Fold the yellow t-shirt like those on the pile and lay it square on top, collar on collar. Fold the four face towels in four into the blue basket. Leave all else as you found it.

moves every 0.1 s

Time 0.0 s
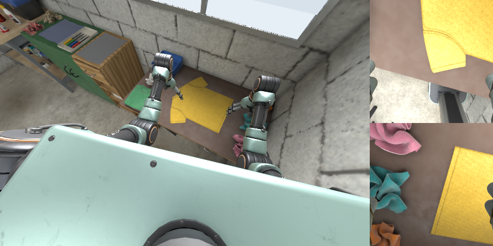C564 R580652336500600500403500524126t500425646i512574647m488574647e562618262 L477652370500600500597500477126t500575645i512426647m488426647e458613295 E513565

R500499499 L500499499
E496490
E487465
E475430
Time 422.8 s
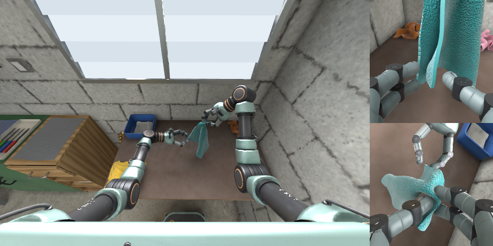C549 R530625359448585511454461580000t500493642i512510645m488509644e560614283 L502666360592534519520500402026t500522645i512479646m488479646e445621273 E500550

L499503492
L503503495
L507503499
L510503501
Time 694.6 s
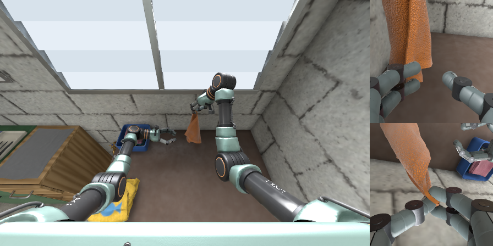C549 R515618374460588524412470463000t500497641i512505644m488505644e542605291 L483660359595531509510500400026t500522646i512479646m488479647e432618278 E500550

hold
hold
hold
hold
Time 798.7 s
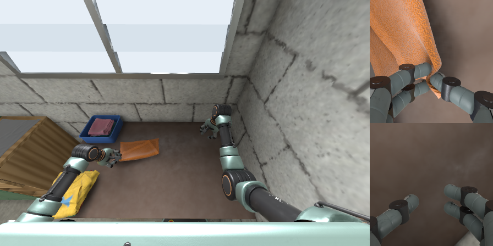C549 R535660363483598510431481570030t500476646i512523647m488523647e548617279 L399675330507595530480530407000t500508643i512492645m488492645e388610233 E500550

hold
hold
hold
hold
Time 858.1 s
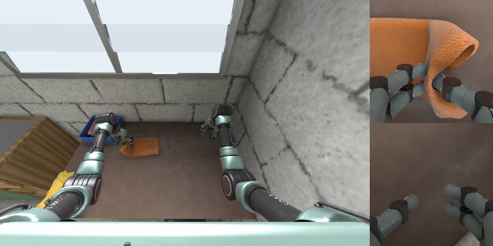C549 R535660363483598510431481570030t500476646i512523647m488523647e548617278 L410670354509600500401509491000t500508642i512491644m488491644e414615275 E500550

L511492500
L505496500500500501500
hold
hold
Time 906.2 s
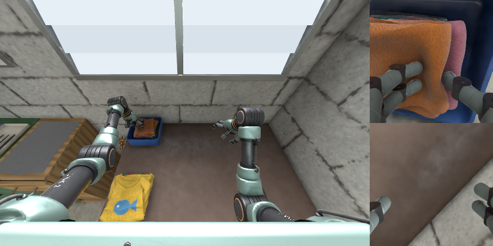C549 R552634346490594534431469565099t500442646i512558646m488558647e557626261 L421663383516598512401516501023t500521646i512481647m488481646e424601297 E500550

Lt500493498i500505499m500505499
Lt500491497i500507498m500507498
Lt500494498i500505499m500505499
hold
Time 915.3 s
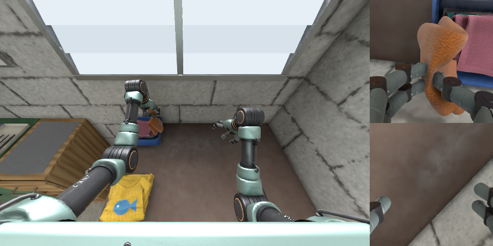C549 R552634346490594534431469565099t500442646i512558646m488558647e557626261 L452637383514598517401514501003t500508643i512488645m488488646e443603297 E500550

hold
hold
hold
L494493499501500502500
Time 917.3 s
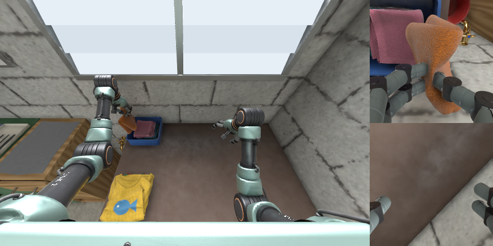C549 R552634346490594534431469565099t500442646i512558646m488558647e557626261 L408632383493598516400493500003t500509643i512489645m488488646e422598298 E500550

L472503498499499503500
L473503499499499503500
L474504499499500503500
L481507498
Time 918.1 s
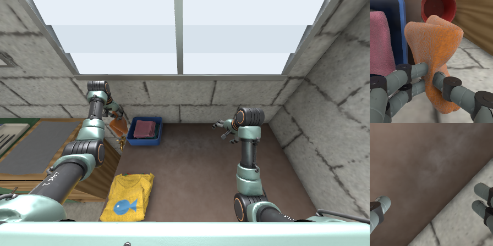C549 R552634346490594534431469565099t500442646i512558646m488558647e557626261 L393641383488598513401487500003t500509643i512489645m488489646e416595298 E500550

L494514498500500502500
L496508498
hold
L500498499
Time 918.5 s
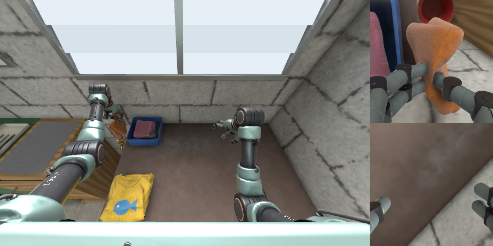C549 R552634346490594534431469565099t500442646i512558646m488558647e557626261 L391644383486598513401486500003t500509643i512489645m488489646e416596298 E500550

hold
hold
hold
hold
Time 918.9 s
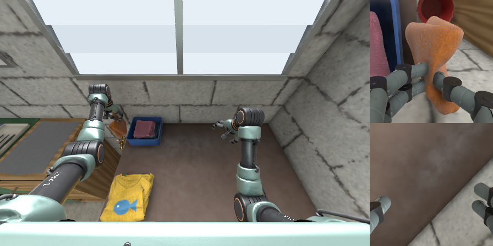C549 R552634346490594534431469565099t500442646i512558646m488558647e557626261 L391644383486598513401486500003t500509643i512489645m488489646e415596298 E500550

hold
hold
hold
hold
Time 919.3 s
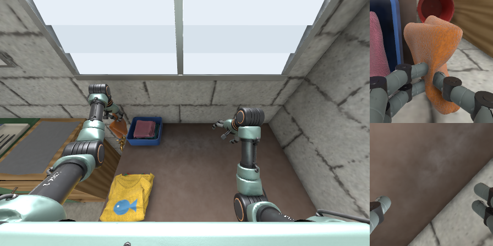C549 R552634346490594534431469565099t500442646i512558646m488558647e557626261 L391644383486598513401486500003t500509643i512489645m488489646e415596298 E500550

hold
hold
hold
hold
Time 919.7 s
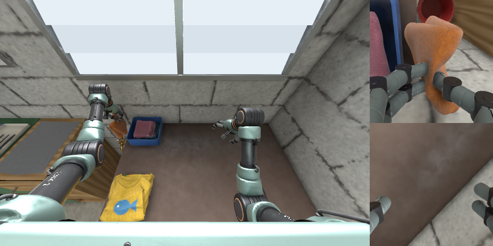C549 R552634346490594534431469565099t500442646i512558646m488558647e557626261 L391644383486598513401486500003t500509643i512489645m488489646e416596298 E500550

hold
hold
hold
hold
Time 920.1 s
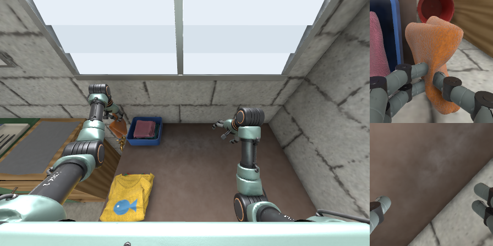C549 R552634346490594534431469565099t500442646i512558646m488558647e557626261 L391644383486598513401486500003t500509643i512489645m488489646e416596298 E500550

L503503497499500502500
L505507496499499503500
L506510495500499504500
L506508496500499504500
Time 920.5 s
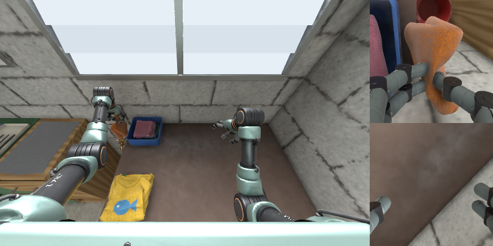C549 R552634346490594534431469565099t500442646i512558646m488558647e557626261 L393647382482598512402482499003t500509643i512489645m488489646e417598297 E500550

L511506496500500504500
L516504497500500504500
L518503498500500504500
L518503498500500504500
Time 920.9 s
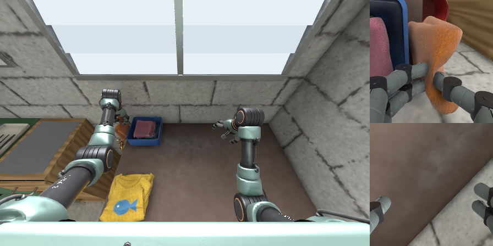C549 R552634346490594534431469565099t500442646i512558646m488558647e557626261 L399650382477597512403477499003t500509643i512489645m488489646e422601296 E500550

L519503498500500504500
L519502498500500504500i500521490
L521503498500499504500
L523503498500499503500
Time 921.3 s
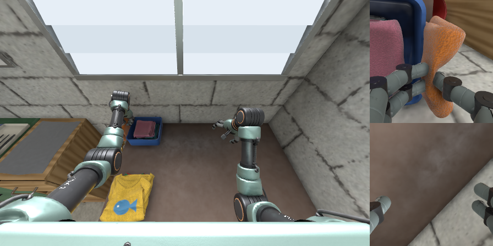C549 R552634346490594534431469565099t500442646i512558646m488558647e557626261 L407652381471595512404471498003t500509643i512490645m488489646e428604295 E500550

L525503499500500503500t500474484
L524502499
L525503499500500502500
L525503499500500502500
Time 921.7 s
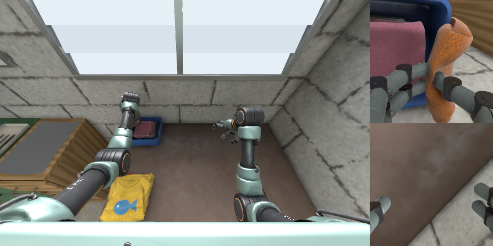C549 R552634346490594534431469565099t500442646i512558646m488558647e557626261 L417653381468594512405468498003t500509643i512490645m488489646e436605295 E500550

L523503499
L521504499
L520505499
L520505498
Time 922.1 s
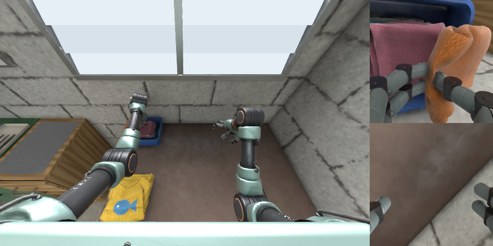C549 R552634346490594534431469565099t500442646i512558646m488558647e557626261 L426655381468594512405468498003t500509643i512490645m488489646e442605295 E500550

L519505498500500499500
L519505499
L515505499500500498500
L512505499
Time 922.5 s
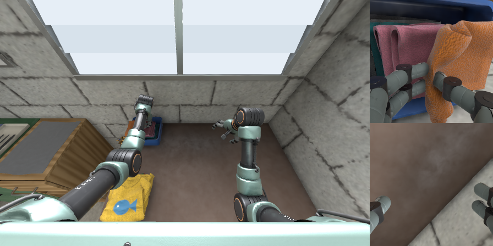C549 R552634346490593534431469565099t500442646i512558646m488558647e557626261 L432658381470595511405470498003t500509643i512490645m488489646e446605295 E500550

L509505499501500497500
L509504499501500497500
L508504498500500497500
L508504498
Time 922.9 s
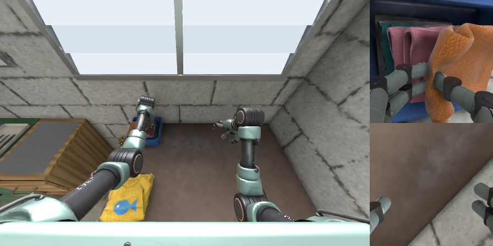C549 R552634346490594534431469565099t500442646i512558646m488558647e557626261 L436660381473596512404473498003t500509643i512489645m488489646e447605294 E500550

L506502499500501499500
hold
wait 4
L499499499
hold
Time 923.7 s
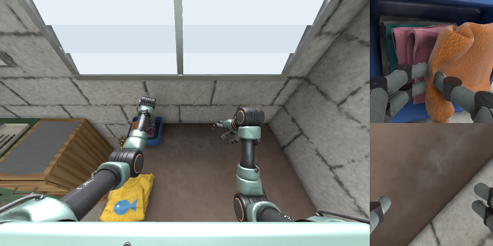C549 R552634346490594534431469565099t500442646i512558646m488558647e557626261 L437661381474596512404474499003t500509643i512489645m488489646e448605294 E500550

hold
hold
L501499498
L503500498
L505501499
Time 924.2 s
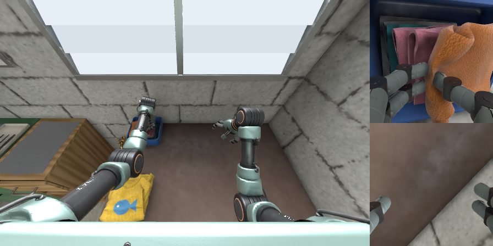C549 R552634346490594534431469565099t500442646i512558646m488558647e557626261 L438661381474596512404474499003t500509643i512489645m488489646e448605294 E500550

L506501499
L506501499
L506501499501500501500
L505501499
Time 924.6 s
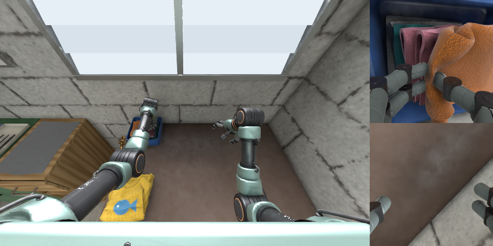C549 R552634346490594534431469565099t500442646i512558646m488558647e557626261 L440662381473595512404473499003t500509643i512489645m488489646e449605294 E500550

L505501499
L505502499
L505502499500500501500
L505502498
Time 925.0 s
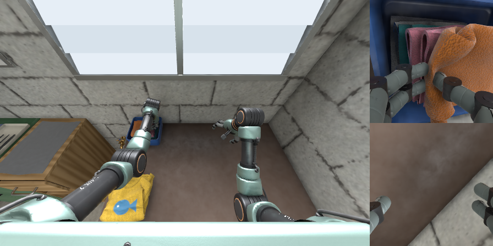C549 R552634346490594534431469565099t500442646i512558646m488558647e557626261 L442664381472595512404472499003t500509643i512489645m488489646e451604294 E500550

L505502499500500501500
L504503498
L503502499
hold
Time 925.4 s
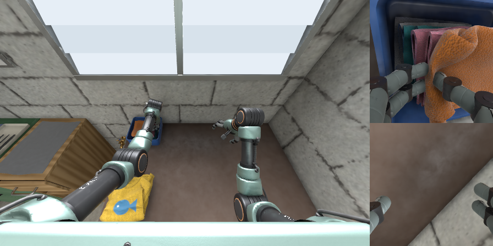C549 R552634346490593534431469565099t500442646i512558646m488558647e557626261 L444665381471595512404471499003t500509643i512489645m488489646e452604295 E500550

hold
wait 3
L499498498500500501500t500477486i500519491m500520490
L498498498t500489494i500508496m500509495
L498498499t500506501i500495501m500495500
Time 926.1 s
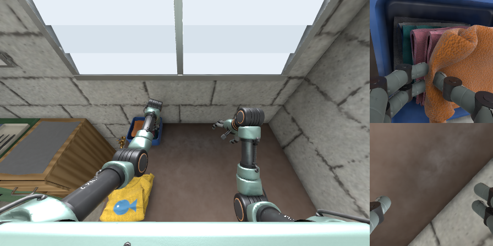C549 R552634346490593534431469565099t500442646i512558646m488558647e557626261 L443665381471595512404471499006t500510643i512488645m488487646e452604295 E500550

L497497499t500513502i500489502m500489501
L497497499t500515502i500488502m500489501
L497498498t500514502i500490502
L498498499t500505500i500496500m500497500
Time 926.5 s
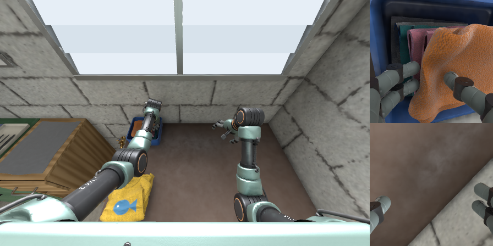C549 R552634346490594534431469565099t500442646i512558646m488558647e557626261 L442664381471595512404471499032t500526646i512477647m488477647e451604295 E500550

Lt500500501
Lt500498500i500501500m500501500
Lt500498500i500501500
hold
L501498498501500498500
L503497497501500496500
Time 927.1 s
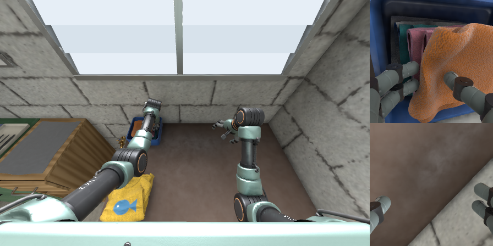C549 R552634346490594534431469565099t500442646i512558646m488558647e557626261 L443664381472595513404471499029t500523646i512478647m488478647e451604294 E500550

L505497496501500494500
L505496497501500494500
L505497497501501494500
L505497498501501495500
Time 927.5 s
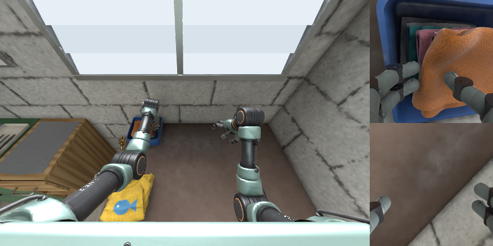C549 R552634346490593534431469565099t500442646i512558646m488558647e557626261 L445663381480597514402480499028t500523646i512478647m488478647e450606293 E500550

L505497498501501495500
L505497497501500495500
L505497497501500496500
L505498496501500497500
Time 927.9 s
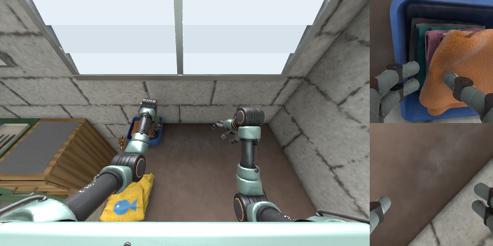C549 R552634346490594534431469565099t500442646i512558646m488558647e557626261 L447662380486598515401486499028t500523646i512478647m488478647e449608291 E500550

L505498497501500497500
L505499497
L505499497500500498500
L506499496
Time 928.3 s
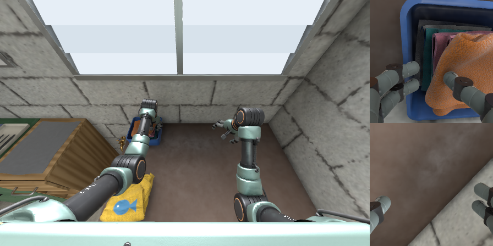C549 R552634346490593534431469565099t500442646i512558646m488558647e557626261 L449662379489598516401489499028t500523646i512478647m488478647e450609290 E500550

L505498496501500498500
L505498497501501498500
L505498497501501498500
L506498497500500498500
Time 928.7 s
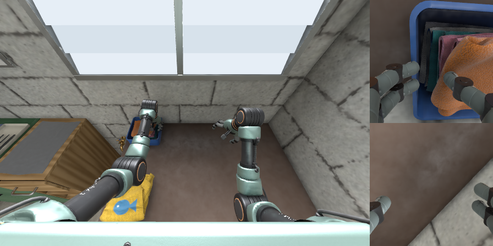C549 R552634346490593534431469565099t500442646i512558646m488558647e557626261 L452662378492598517400492500028t500523646i512478647m488478647e451610289 E500550

L506499497500500498500
L505498497500500498500
hold
hold
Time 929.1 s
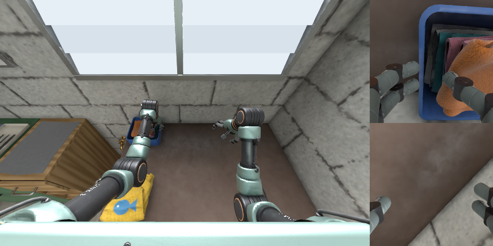C549 R552634346490593534431469565099t500442646i512558646m488558647e557626261 L454662378494598517400494500028t500523646i512478647m488478647e451610288 E500550

hold
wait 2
L497491496502500500500
L495482493504500500500
L494478491504501499500
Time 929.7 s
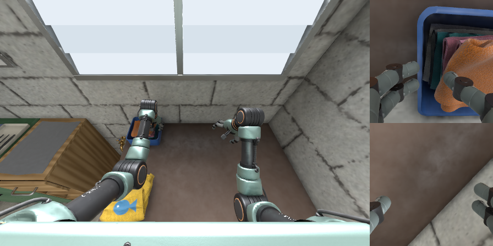C549 R552634346490594534431469565099t500442646i512558646m488558647e557626261 L453658376494598519400494499028t500523646i512478647m488478647e451612286 E500550

L492479491504501499500
L484483489505500500500
L475489485505500500500
L470491482505500500500
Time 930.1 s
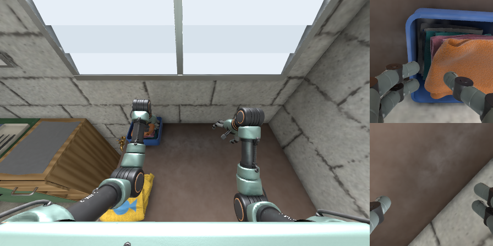C549 R552634346490594534431469565099t500442646i512558646m488558647e557626261 L446652372495596526400495500028t500523646i512478647m488478647e447617280 E500550

L469491482505500500500
L470491483506500500500
L472492484506500500500
L483495489
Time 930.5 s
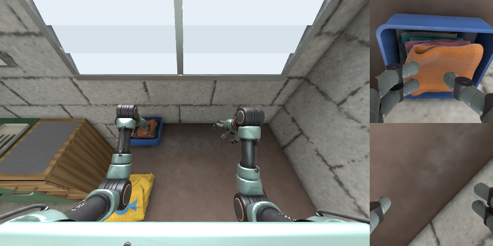C549 R552634346490594534431469565099t500442646i512558646m488558647e557626262 L434648366496594534400495499028t500523646i512478647m488478647e436622272 E500550

L494497495
hold
L501499500
hold
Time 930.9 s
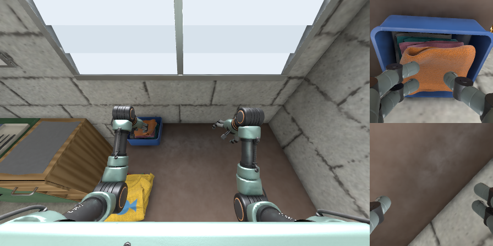C549 R552634346490594534431469565099t500442646i512558646m488558647e557626262 L432648365496594534400496499028t500523646i512478647m488478647e434622270 E500550

hold
L497505503497499504500
L496512508494499508500
L496515512492499509500
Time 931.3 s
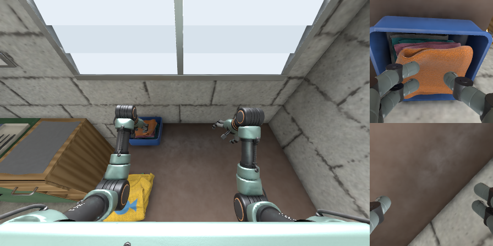C549 R552634346490593534431469565099t500442646i512558646m488558647e557626262 L431650367490595531400490499028t500523646i512478647m488478647e437621274 E500550

L496515512492498509500
L496514511492498509500
L496513509493498509500
L500510505495499506500
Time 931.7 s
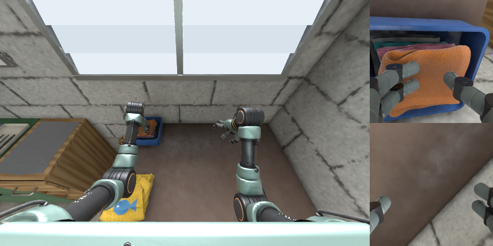C549 R552634346490594534431469565099t500442646i512558646m488558647e557626261 L429657371478596519403478498028t500523646i512478647m488478647e441616282 E500550

L504507501
L506506498
L507506498
L507506499
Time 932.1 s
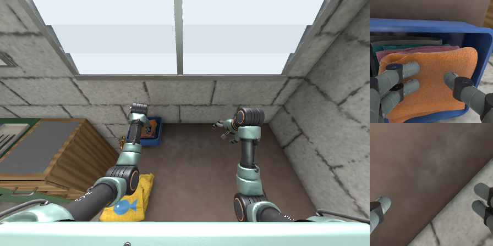C549 R552634346490593534431469565099t500442646i512558646m488558647e557626261 L431660372475595517403475498028t500523646i512478647m488478647e444615283 E500550

L507505499
L506504499
L507503499
L507501499
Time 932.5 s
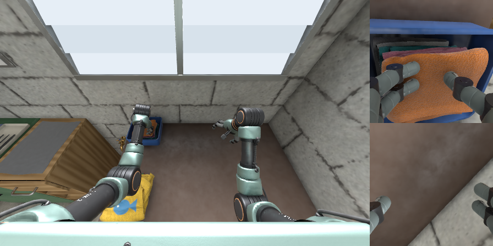C549 R552634346490594534431469565099t500442646i512558646m488558647e557626261 L434662372475595517403475498028t500523646i512478647m488478647e446615282 E500550

L508501499
L507501499
L507501499
L504500499
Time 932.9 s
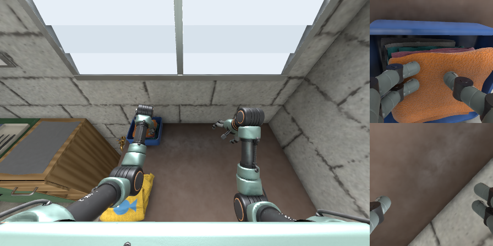C549 R552634346490593534431469565099t500442646i512558646m488558647e557626262 L437663372475595517403475498028t500523646i512478647m488478647e448615282 E500550

Li500499500
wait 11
Li500499501
hold
hold
Li500499500
hold
hold
L502494497
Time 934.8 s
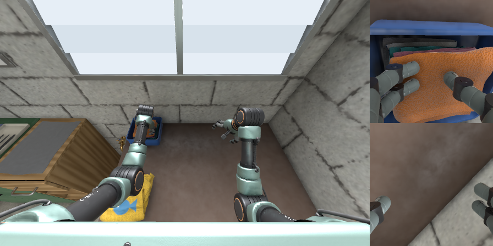C549 R552634346490594534431469565099t500442646i512558646m488558647e557626262 L437663372475595517403475498028t500523646i512478647m488478647e448615282 E500550

L503488496
L504484496501500499500
L503484495501500499500t500504500i500496500m500496500
L502485490504501497500t500511500i500490500m500489500
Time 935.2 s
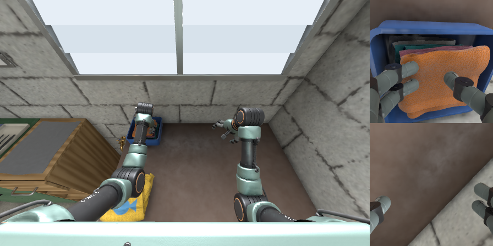C549 R552634346490594534431469565099t500442646i512558646m488558647e557626261 L439657370477595518403477498032t500525646i512476647m488477647e449616281 E500550

L500485486507501494500
L498484483509502492500
L497483483510502492500
L498484483510502492500
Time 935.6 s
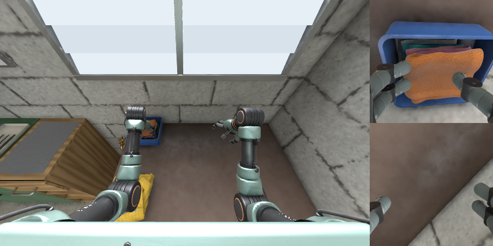C549 R552634346490593534431469565099t500442646i512558646m488558647e557626262 L439651364488594532401488499049t500534646i512468647m488467647e446622272 E500550

L499486484509502493500
L500490489505501495500
L500496496502500498500
hold
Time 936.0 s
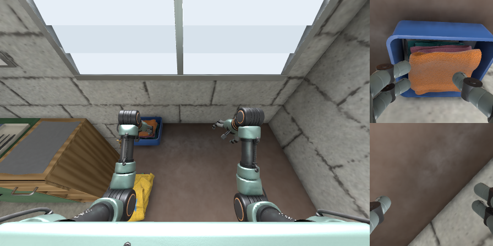C549 R552634346490593534431469565099t500442646i512558646m488558647e557626262 L439648361494592538400493499050t500534646i512468647m488467647e442625266 E500550

hold
hold
hold
L507495495499498496500t500508500i500492500m500492500
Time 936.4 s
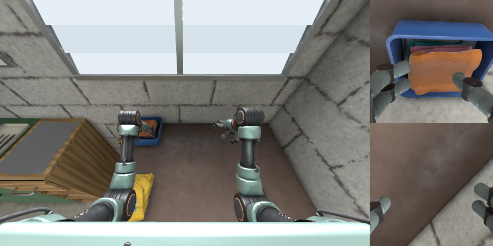C549 R552634346490593534431469565099t500442646i512558646m488558647e557626262 L439648361494592538400494499050t500534646i512467647m488467647e442625265 E500550

L513491491497496492500t500516500i500483500m500483500
L517489490496495489500t500524500i500476500m500476500
L517490491496495489500t500522500i500476500m500476500
L517490491496495489500t500517499i500483499
